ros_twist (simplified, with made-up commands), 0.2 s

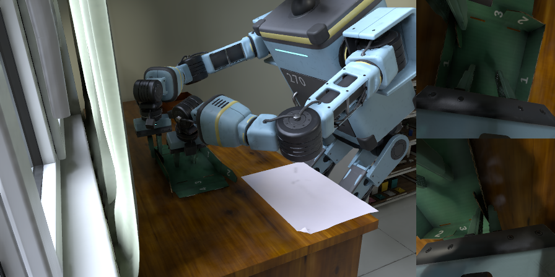R 609 -104 25, 0 -1 -100, 100 -4 0, 13. L 539 -17 17, -1 -44 -90, -100 2 0, 44. Base. Camera 807 927 492, -32 -87 -38, -93 37 -6

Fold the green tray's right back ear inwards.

right_twist: {linear: {x: 0.009, y: 0.001, z: -0.001}, angular: {x: 0.03, y: -0.01, z: 0.00}}
right_gripper: {position: 0.018}
left_twist: {linear: {x: 0.000, y: 0.000, z: 0.000}, angular: {x: 0.00, y: 0.00, z: 0.00}}
left_gripper: {position: 0.044}
cmd_vel: {linear: {x: 0.000, y: 0.000}, angular: {z: 0.00}}
